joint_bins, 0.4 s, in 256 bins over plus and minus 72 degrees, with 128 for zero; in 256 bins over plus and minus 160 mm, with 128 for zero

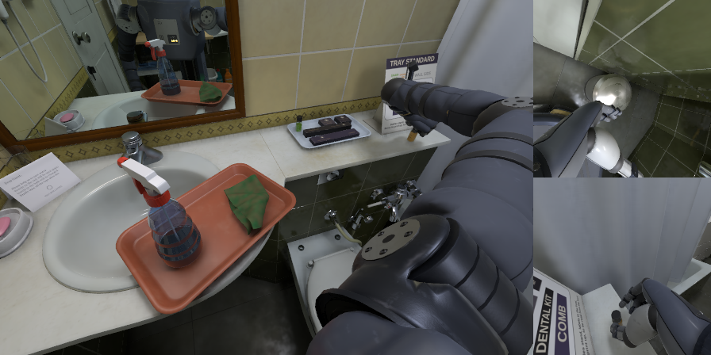R joints 28 97 -47 62 51 -81 154, 251 -900 889, 19 -61 -77, -96 -29 0, 17, tips 15 24 124, 15 69 126, 7 43 74, -10 41 66, -21 39 60. L joints -37 39 -27 92 75 9 89, 260 243 483, 69 -70 -20, -22 -46 86, 96, tips 15 12 123, 21 -106 124, 4 -106 125, -13 -107 122, -28 -104 102. Torso joints 569. Base. Head -44 43. Camera 110 -58 1286, 53 -51 -68, -69 -72 0

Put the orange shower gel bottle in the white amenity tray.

128 124 129 123 125 130 127 19 128 130 128 128 125 128 128 128 128 128 128 128 128 128 128 128 128 128 128 128 128 128 255 128 128 128 128 128 128 128 128 128 128 128 128 128 128 128 128 128 128 128 128 128
